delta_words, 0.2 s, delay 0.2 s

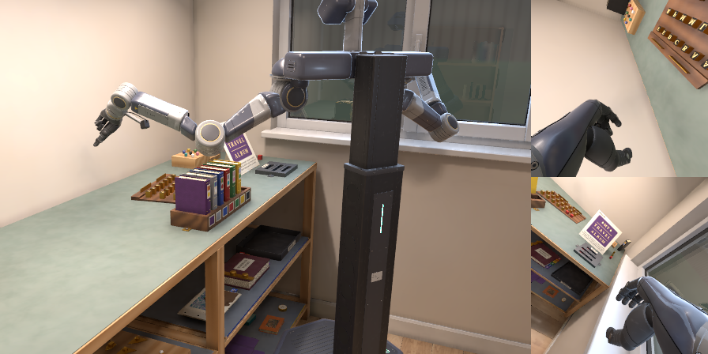R 513 299 2147, -7 99 12, -92 -11 38, 50, tips 15 14 124, 21 79 125, 4 79 125, -13 80 122, -27 82 109. L -564 363 1673, -64 77 -3, 5 0 -100, 26, tips 15 -18 124, 15 -75 125, 6 -43 74, -10 -40 66, -22 -39 60. Base. Camera 590, 0 28 96, 100 -2 0

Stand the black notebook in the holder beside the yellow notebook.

R right 0 open 1t500500500i500501500m500500500r500500500l500500500 L right 0 tipaway 0 open 1t500500500i500500500m500500499r500500500l500500500 B503485395
